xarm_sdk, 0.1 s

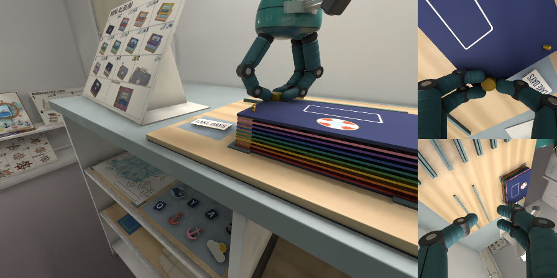R 517 -361 1016, -6 59 -80, -73 52 44, 27, tips 0 -23 145, 12 22 146, -12 21 146. L 478 -19 837, 1 0 -100, -46 89 -1, 12, tips 0 19 130, 12 -11 131, -12 -9 131. Base. Head 13 25. Camera 180 21 897, 88 21 -42, 23 -97 0
right.set_servo_cartesian([516.9, -361.0, 1016.2, 151.1, 23.6, -138.2])
right.set_gripper_position(183)
right.move_thumb(0.0, -22.8, 145.3)
right.move_index(11.5, 21.6, 146.4)
right.move_middle(-11.5, 21.4, 146.2)
left.set_servo_cartesian([477.6, -18.9, 837.0, -179.6, 0.3, -152.4])
left.set_gripper_position(81)
left.move_thumb(0.0, 19.1, 129.7)
left.move_index(11.5, -11.5, 131.1)
left.move_middle(-11.5, -8.7, 130.6)
base.move(0.0, 0.0, 0.0)
head.move(13.3, 24.9)

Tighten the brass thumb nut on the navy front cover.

right.set_servo_cartesian([516.8, -360.9, 1016.4, 151.1, 23.6, -138.2])
right.set_gripper_position(181)
right.move_thumb(0.0, -22.9, 145.0)
right.move_index(11.5, 21.7, 146.3)
right.move_middle(-11.5, 21.5, 146.2)
left.set_servo_cartesian([476.2, -18.7, 835.3, -179.9, 0.2, -152.2])
left.set_gripper_position(127)
left.move_thumb(0.0, 23.1, 129.7)
left.move_index(11.5, -15.5, 131.1)
left.move_middle(-11.5, -12.7, 130.6)
base.move(0.0, -0.1, 0.0)
